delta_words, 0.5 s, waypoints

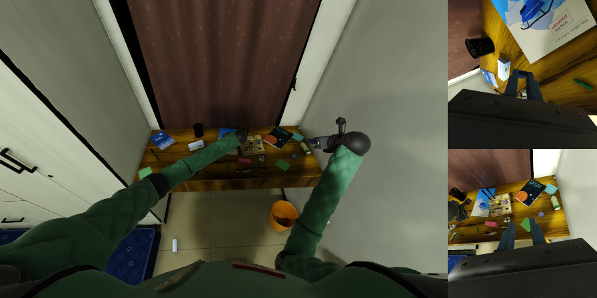R 428 553 529, -11 68 73, 99 0 15, 29. L -14 802 724, -49 78 40, 31 58 -75, 17. Base. Camera 911, 0 76 65, 100 0 0

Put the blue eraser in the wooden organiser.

R right 0 L right 109 down 2 away 11 tipaway 20 ccw 17 tipright 21 close 17 B500500500
